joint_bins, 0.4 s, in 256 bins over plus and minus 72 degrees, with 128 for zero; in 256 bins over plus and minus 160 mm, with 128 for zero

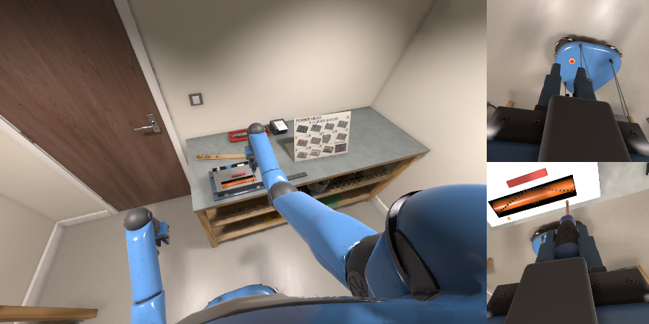R joints 2 41 59 0 -100 2, 665 -241 1055, 0 -1 -100, -8 -100 1, 30. L joints 3 -2 114 0 -112 -3, 414 235 1005, 0 0 -100, 0 -100 0, 22. Torso joints 844. Base. Head -16 49. Camera 105 -21 1767, 63 -18 -76, -28 -96 0

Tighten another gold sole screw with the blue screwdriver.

129 128 128 129 128 167 0 128 128 128 128 128 128 59 128 128 128 128 128 128
